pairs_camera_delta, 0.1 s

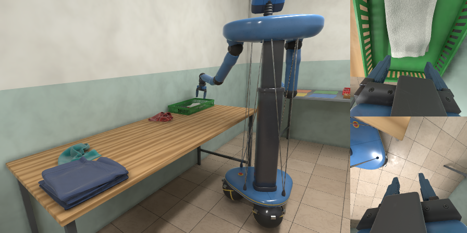R 906 -162 2045, 3 92 40, 8 -40 91, 50. L 279 -214 2308, -6 95 32, -77 -25 59, 86. Base. Camera 505, -5 -97 -26

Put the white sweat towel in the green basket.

R: position x=+0 y=+0 z=+0 | L: position x=+8 y=-1 z=+2 rotation rx=-1.6 ry=-0.6 rz=+2.7 grip=+3 | base forward=+0 left=+0 turn_left=+0.0
